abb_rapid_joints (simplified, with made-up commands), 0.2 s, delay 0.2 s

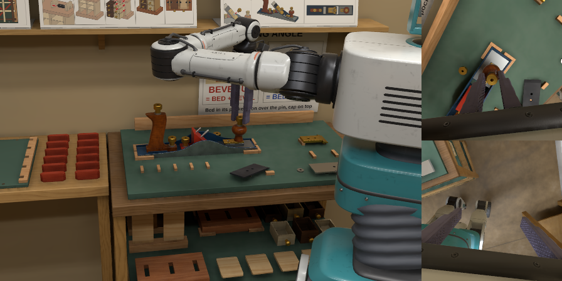R joints 122 55 -80 130 -51 104 -98, 269 -200 302, 0 0 -100, 0 -100 0, 128. L joints 64 83 -61 111 88 -94 8, 381 426 116, 1 0 -100, -34 -94 0, 28. Torso joints 362. Base. Camera -977 162 682, 88 23 -42, 27 -96 4
T_ROB_R: MoveAbsJ [122.1,54.6,-79.7,129.7,-51.2,104.4,-98.1], v10, fine, tool0;
T_ROB_R: g_MoveTo 128.0;
T_ROB_L: MoveAbsJ [64.3,82.7,-60.7,110.9,88.4,-94.4,7.5], v10, fine, tool0;
T_ROB_L: g_MoveTo 27.8;
Set_torso [362.4];
Set_base [0.0,0.0,0.0];

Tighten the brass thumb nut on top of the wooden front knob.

T_ROB_L: MoveAbsJ [63.0,82.5,-59.3,110.9,88.1,-94.7,2.4], v30, fine, tool0;
T_ROB_L: g_MoveTo 11.8;
